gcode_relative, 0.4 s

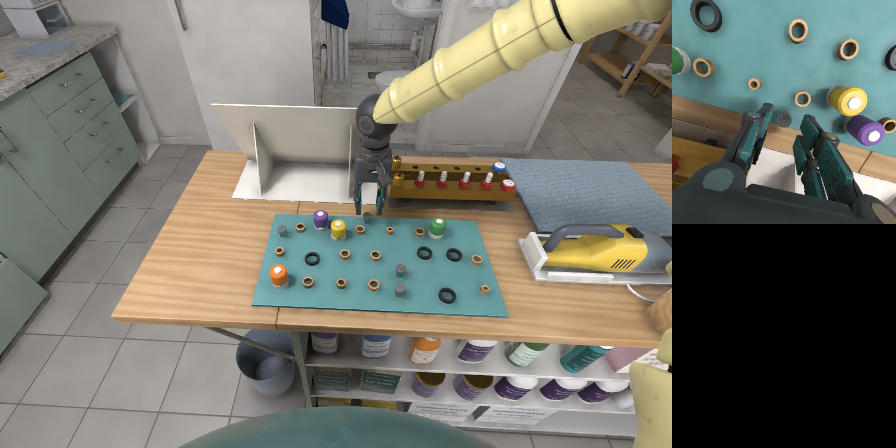R 732 -111 75, 0 0 -100, 8 100 0, 38. Base. Camera 131 -4 623, 70 -3 -72, -4 -100 0

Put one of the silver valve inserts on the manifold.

G91 G1 X-0.7 Y0.5 Z-23.4
